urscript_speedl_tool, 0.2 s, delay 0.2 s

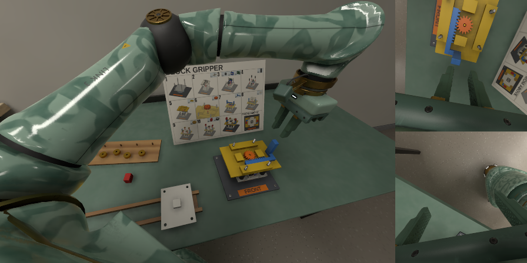R 438 247 -8, 0 100 1, -52 1 -85, 110. L 233 259 262, 0 100 0, -24 0 97, 26. Base. Head 29 46. Camera 445, 0 72 70, 100 0 0

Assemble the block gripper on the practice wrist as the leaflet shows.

speedl(in_tool([0.000, 0.000, 0.000, 0.00, 0.00, 0.00]), a=5) # right
rq_move(0) # right
speedl(in_tool([0.000, 0.000, 0.000, 0.00, 0.00, 0.00]), a=5) # left
rq_move(195) # left
set_base([0.096, -0.119, 0.27])
set_head([0.00, 0.00])
